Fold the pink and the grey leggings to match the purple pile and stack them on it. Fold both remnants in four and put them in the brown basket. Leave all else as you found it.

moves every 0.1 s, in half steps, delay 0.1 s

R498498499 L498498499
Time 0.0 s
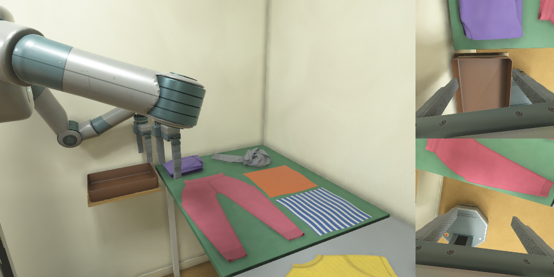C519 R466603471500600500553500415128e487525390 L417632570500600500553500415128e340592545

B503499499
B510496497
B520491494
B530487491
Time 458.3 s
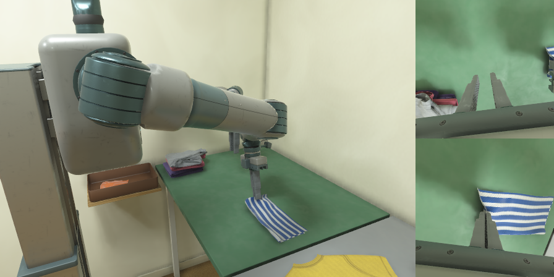C519 R547650499510597479541476412002e542549435 L527621557500600500542500409027e443554572

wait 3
R496496502502500501500
R493494507506500502516e500494503
R492492511509500504500
R491492513514500505532
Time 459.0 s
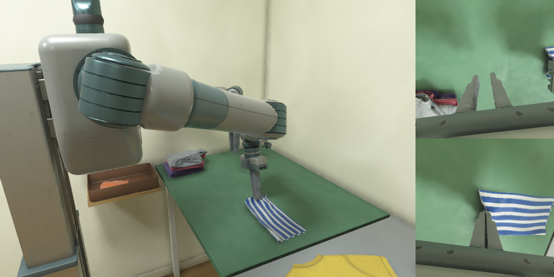C519 R547650500509598480541478412017e542549435 L527621557500600500542500409027e443554572

R491488516516500509500
R491486516517500507500
R492482511516500509500
R495480504514500508500
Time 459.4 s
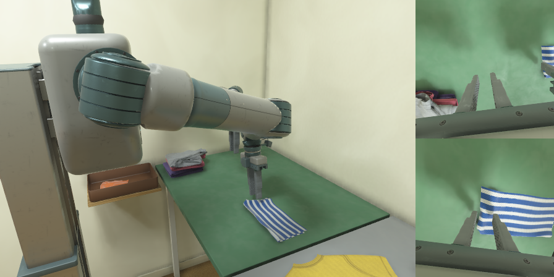C519 R545648503506599488542487410036e545548431 L527621557500600500542500409027e443554572

R500478497511500505500
R499480494509500504500
hold
hold
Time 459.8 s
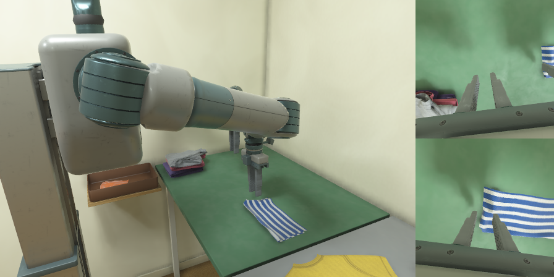C519 R545645503503600494542493410036e549546427 L527621557500600500542500409027e443554572

hold
hold
R505484482502500501500 L504498483
R512470465503500502500 L511496464502500501504
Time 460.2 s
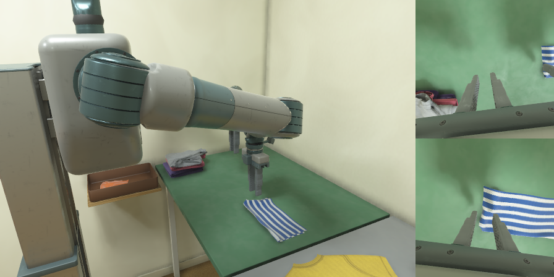C519 R545645502502600495542494410036e550546426 L527621557500600500543500409027e443554572

R524450438506500502500 L520496436
R529438417508500503500e567454405 L529496413
R534436399508500503500e570450390 L534498399
R537440392507500505500e564452384 L537498392
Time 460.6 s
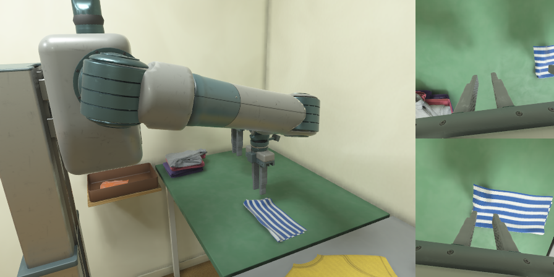C519 R550636492502600499542498409036e560540413 L531621545500600500542500409031e450556568

R536448386 L536500389
R535456383 L539502386500502500503
R535460380 L541506382e580520449
R534466375499500502497 L544508382502500501500
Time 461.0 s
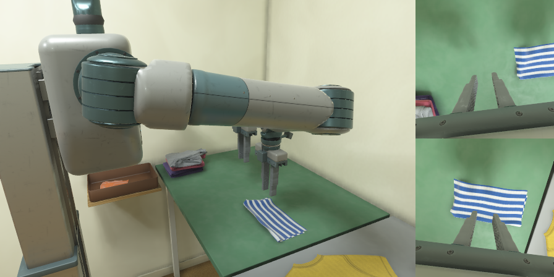C519 R556629474500600501542501409036e568534394 L538622528500600500542500409034e460560562

R535468373 L545510380502500501500
R535470370e521470383 L545512380
R535472370 L543514379
R533472369 L543516379500500500503
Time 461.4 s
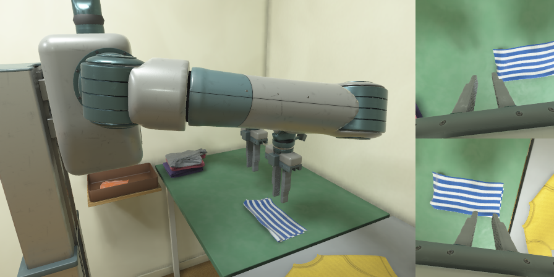C519 R562625455500600501542501409033e572529375 L545624510499600501542502409034e473564552

R532472371 L543518379
R530474370e496476377 L543518379
R530474370e490472378 L545520380501500498500
R529472371 L544522382
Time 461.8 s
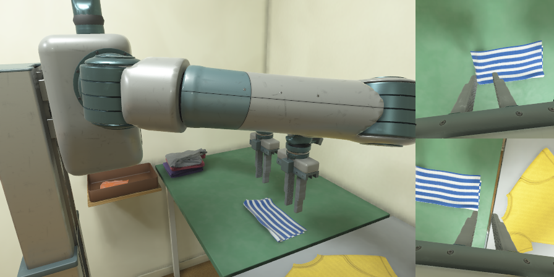C519 R567621435500600501542501409033e572524354 L552627491499600501542502409037e484567539

R528472373 L543528383503500500500
R527470375498500499497 L542532385e564510401
R527470375 L542540385
R524470375 L542546388
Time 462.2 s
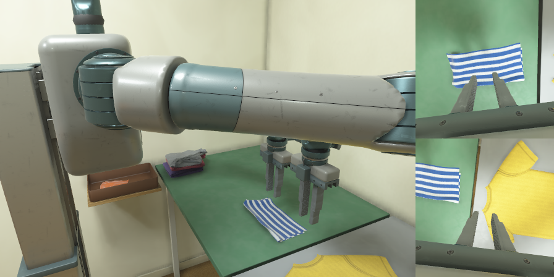C519 R572616415500600501542500409030e568521334 L559632473498600503542503409037e494570524

R522472381 L539548395
R520474392e459478405 L535546405501500498500
R516478411e462484425 L528540422
R511482432e470488442 L521532439
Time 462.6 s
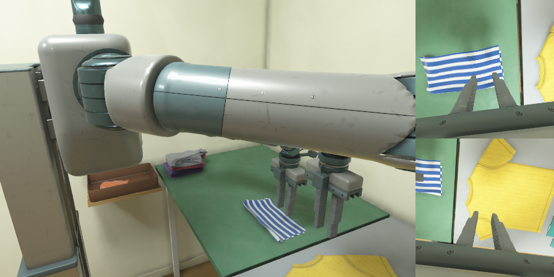C519 R576613397500600501542500409030e561518317 L566640457498600503542504409037e501572509

R505488457e483494469 L512520462
Re492498487
L502502494500500500500
hold
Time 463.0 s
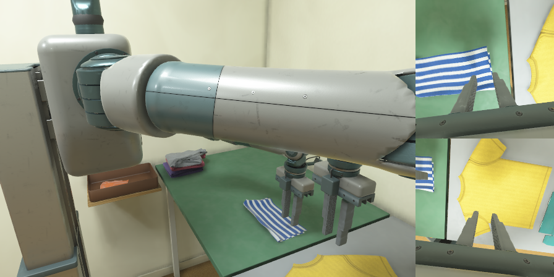C519 R577611391500600500542500409030e559517313 L568643453498600503542504409037e502572504

hold
hold
hold
hold
R497496505 L495498504
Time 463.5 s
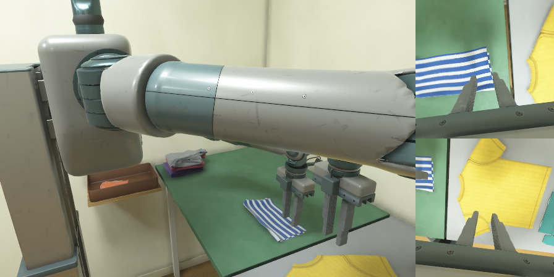C519 R577611391500600500542500409030e559517313 L568643452498600504542504409037e502572503

hold
L495498504
hold
R496498502
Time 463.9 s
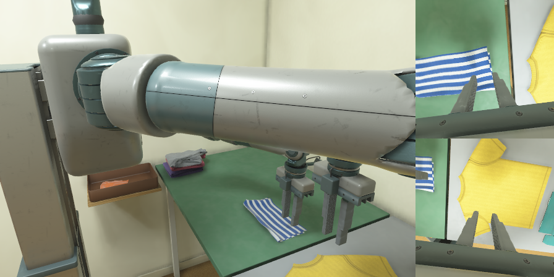C519 R577611392500600500542500409030e559517313 L567643453498600503542504409037e502572504

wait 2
L497508500
L499520502
L499530502
L500532500500500497500
